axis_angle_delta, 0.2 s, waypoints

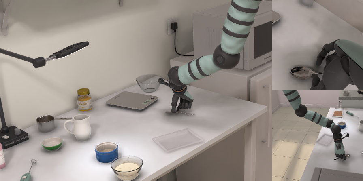R 466 -79 8, 17 20 -96, 19 -97 -17, 14, tips 15 26 108, 23 66 110, 5 43 74, -11 40 66, -27 37 59. Camera -849 1322 865, 70 -62 -36, -68 -73 -8

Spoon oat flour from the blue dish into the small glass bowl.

position: -0.5 -0.3 0.0; rotation: -0.52 -0.29 0.80 1.9; gripper: 1.3; thumb: 0.0 0.0 0.0; index: 0.0 0.0 0.0; middle: 0.0 0.0 0.0; ring: 0.0 0.0 0.0; little: 0.0 0.0 0.0
